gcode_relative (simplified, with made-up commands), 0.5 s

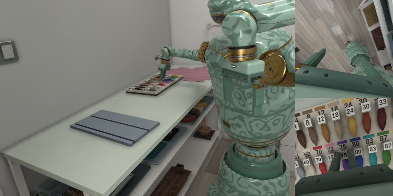R 218 -763 53, 18 -18 -97, -71 -70 0, 22. L 336 333 251, -4 0 -100, 1 -100 0, 110. Base. Camera 704 827 490, -21 -92 -33, -96 25 -10

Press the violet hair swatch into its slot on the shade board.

T1 G91 G1 X-0.2 Y0.5 Z-24.1 A0.0 B0.0 C0.0 S0.1
T2 G91 G1 X-0.2 Y0.3 Z-0.1
M100 (base) 0.0 -0.1 -0.1
